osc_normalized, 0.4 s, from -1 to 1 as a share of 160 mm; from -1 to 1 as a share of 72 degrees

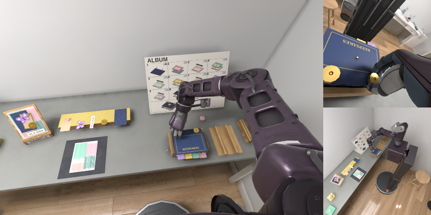R 426 -178 930, 0 0 -100, -80 60 0, 20, tips 12 22 105, 20 55 105, 5 56 106, -8 34 56, -18 33 50. Base. Camera 123 -20 1575, 57 -14 -81, -24 -97 0

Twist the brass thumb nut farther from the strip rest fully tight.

[-0.012, 0.000, -0.010, 0.000, 0.002, -0.259, 0.97, 0.017, 0.177, -0.060, -0.012, -0.056, -0.024, -0.006, -0.059, -0.032, 0.000, 0.000, -0.019, -0.004, -0.001, -0.009, 0.000, 0.000, 0.000]
